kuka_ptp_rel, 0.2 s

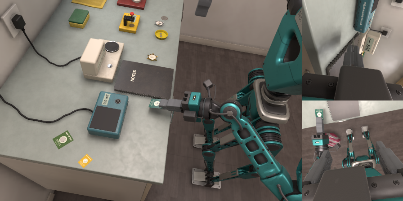R joints 132 5 -101 73 -49 97 -114, 409 26 336, 0 0 -100, 0 -100 0, 94. L joints -3 40 -26 135 -7 -54 135, 449 183 53, 91 -16 -38, 37 -6 93, 0. Torso joints 227. Camera 491 556 626, 0 -55 -83, -98 -15 9

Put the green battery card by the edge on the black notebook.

R: PTP_REL {A1 -0.04, A2 0.06, A3 -0.03, A4 0.13, A5 -0.03, A6 -0.09, A7 0.04}
L: PTP_REL {A1 9.48, A2 -5.85, A3 -5.69, A4 -5.06, A5 1.66, A6 -4.77, A7 -3.20}
